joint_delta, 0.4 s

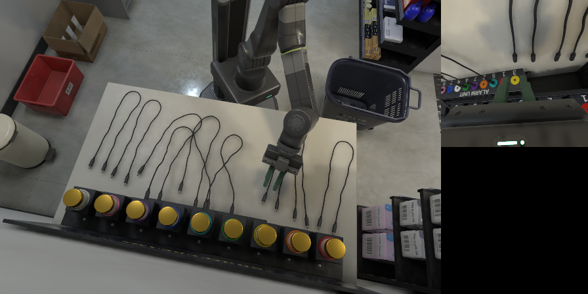R joints 13 24 92 -49 35 71, 590 -267 81, 45 -55 -70, 77 63 0, 21. Torso joints 255. Base. Camera 662 -495 882, -30 17 -94, 47 88 1

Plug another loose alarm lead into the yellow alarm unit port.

R495505497496502508500 B500500500
